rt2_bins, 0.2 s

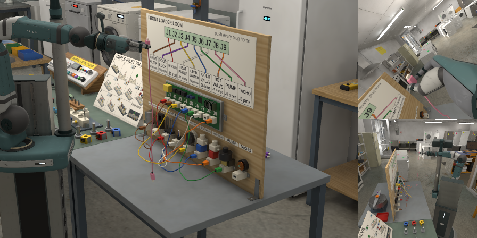R 193 516 610, -33 93 -18, 94 32 -5, 5, tips 16 33 124, 16 60 125, 7 45 62. Base. Camera 2077 522 995, -94 5 -33, 6 100 -1

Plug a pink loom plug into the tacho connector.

0 128 128 128 128 128 128 255 128 128 128 128 128 128 128 128 128 128 128 128
